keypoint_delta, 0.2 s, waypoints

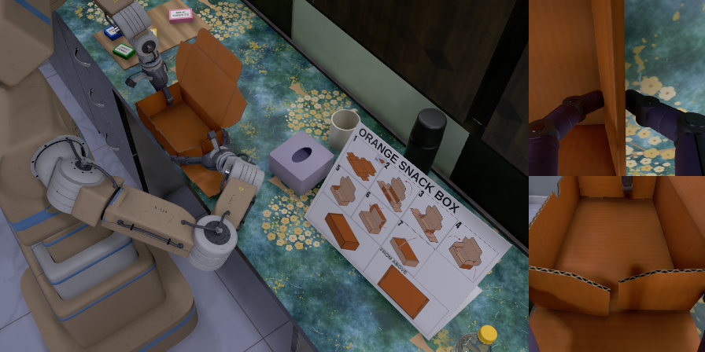R -180 1161 975, -54 40 74, 81 0 59, 126, tips 0 -82 142, 0 78 144. L -297 1169 1159, 9 99 7, -60 0 80, 11, tips 0 11 143, 0 -17 146. Base. Camera 2006, 0 80 60, 100 0 0

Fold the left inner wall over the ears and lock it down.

R497502505499499499498499501t500497498i500502499 L499500502507500491494500508t500482490i500535480 B500500500
